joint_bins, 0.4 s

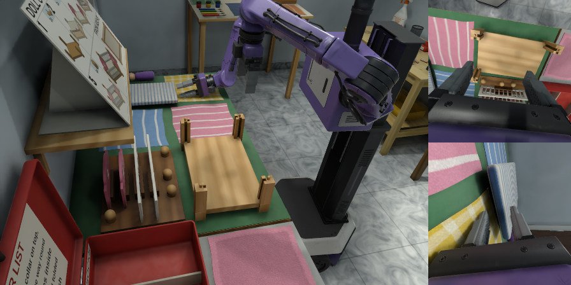R joints 124 15 5 110 -31 70 60, 635 -250 36, 96 8 -25, 25 2 97, 40. L joints 143 41 67 93 84 127 -173, 457 187 328, 1 0 -100, -7 100 0, 94. Torso joints 613. Base. Camera 675 1033 793, -12 -76 -63, -99 12 5

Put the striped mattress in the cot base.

125 127 130 121 131 122 129 109 128 128 128 128 128 128 128 255 128 128 128 128
